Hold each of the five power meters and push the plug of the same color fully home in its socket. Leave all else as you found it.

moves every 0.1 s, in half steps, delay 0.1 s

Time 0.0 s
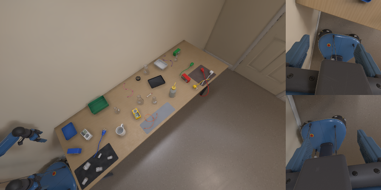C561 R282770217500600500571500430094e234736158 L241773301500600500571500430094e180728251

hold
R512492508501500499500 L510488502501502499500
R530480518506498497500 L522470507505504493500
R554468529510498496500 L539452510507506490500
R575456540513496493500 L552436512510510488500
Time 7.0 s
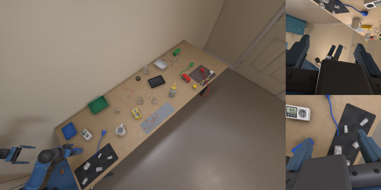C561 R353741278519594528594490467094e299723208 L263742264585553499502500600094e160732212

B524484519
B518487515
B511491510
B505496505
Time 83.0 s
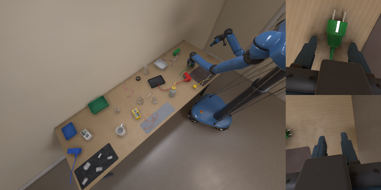C561 R689764563473591533578500563031e746747485 L632812527517597519575500434051e653736445

L501502499
hold
hold
L500500500500500500460
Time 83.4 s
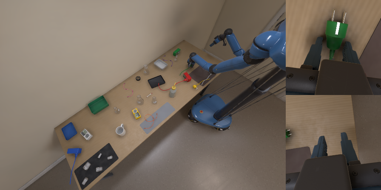C561 R689764563473591533578500563031e746747485 L632813527517597520575500434044e653736445

L500500500500500500460
L500498500500500500470
hold
hold
hold
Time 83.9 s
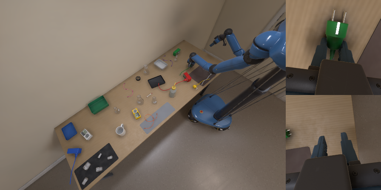C561 R689764563473591533578500563031e746747485 L632813527517597520575500434027e653736445

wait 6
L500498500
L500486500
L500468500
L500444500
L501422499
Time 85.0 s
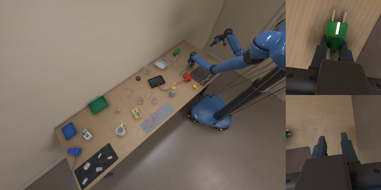C561 R688764563473591533578500563031e746747485 L632808527517597520575500434027e654737443

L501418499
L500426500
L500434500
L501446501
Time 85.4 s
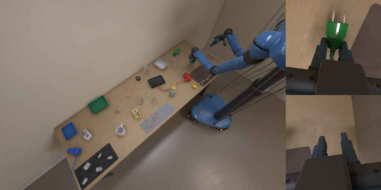C561 R689764563473591533578500563031e746747485 L632791527517597520575500434027e654738442

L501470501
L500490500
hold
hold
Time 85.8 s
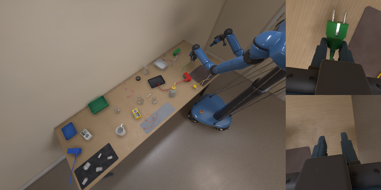C561 R689764563473591533578500563031e746747485 L632785527517597520575500434027e654737443

hold
R503498503501500501540 L482494489503494500500
R507496507503500503540 L461488478508486500500
R511494509507500505540 L442486466511476500500
R514490512508500506540 L428484460514470501500
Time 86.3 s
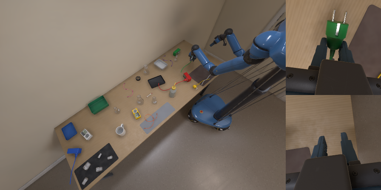C561 R689764564472590534578500563031e747747484 L626784524515596525580503440027e653739438

R514490515508500506540 L423480457516470499500
R514492515508500506540 L423478457516470499500
R515494516507500507534 L421480458514468501500
R515492516507500507500 L420480457514468501500
